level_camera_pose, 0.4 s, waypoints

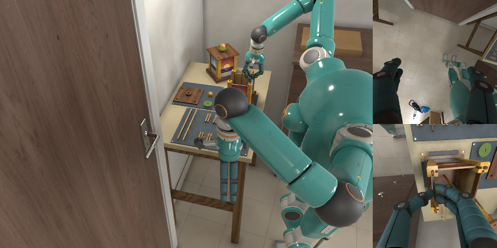R 268 947 1404, -6 99 10, -95 -8 30, 0, tips 0 -10 145, 12 7 146, -12 7 146. L 70 694 582, 0 100 1, 7 -1 100, 126, tips 0 75 145, 12 -74 147, -12 -74 147. Base. Camera 1111, -4 66 75, 100 5 0
R567737601494599510405492530000t500500500i500500500m500500500 L518673395500600501507499600126t500500500i500500500m500500500 B500500500

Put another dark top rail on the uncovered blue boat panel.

R567738601493599509405491531000t500507497i500495498m500496498
